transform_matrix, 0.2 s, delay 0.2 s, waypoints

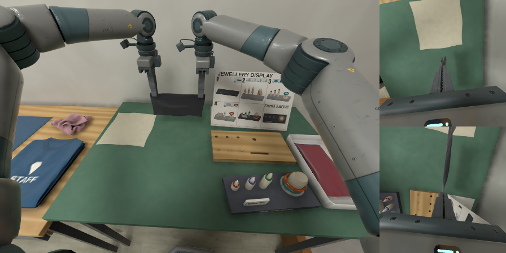R 711 29 233, 0 0 -100, 100 5 0, 2. L 696 238 233, 0 1 -100, 100 6 1, 2. Base. Head 7 43. Camera 140 11 567, 72 9 -68, 12 -99 0
right matrix: -0.055 0.999 -0.002 0.711 0.999 0.055 0.000 0.029 0.000 -0.002 -1.000 0.233; gripper: 0.002
left matrix: -0.056 0.998 0.005 0.696 0.998 0.056 0.007 0.238 0.007 0.005 -1.000 0.233; gripper: 0.002
base: 0.000 0.000 0.000
head: 0.118 0.749

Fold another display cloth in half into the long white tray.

right matrix: -0.060 0.998 0.001 0.711 0.998 0.060 0.002 0.029 0.002 0.001 -1.000 0.232; gripper: 0.003
left matrix: -0.058 0.998 0.006 0.696 0.998 0.058 0.007 0.238 0.007 0.006 -1.000 0.233; gripper: 0.003
base: 0.000 0.000 0.001
